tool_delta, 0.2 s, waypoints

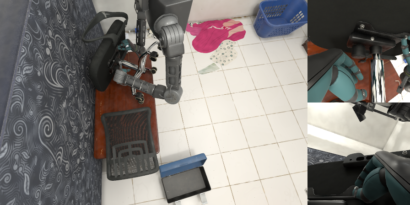R -256 1155 868, -88 -20 -42, 16 -98 15, 0, tips 14 37 124, 16 58 125, 7 45 63, -10 43 56. L -189 1173 676, 53 62 58, 82 -55 -17, 22, tips 15 -29 124, 21 -66 126, 4 -66 125, -12 -66 122. Base. Camera 1839, 1 94 34, 100 -1 0

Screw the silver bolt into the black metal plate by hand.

R499500504500499500510t501492500i499507500m500500501r500499503 L500499499500500500500t500500500i500500500m500500499r500501500 B500500500
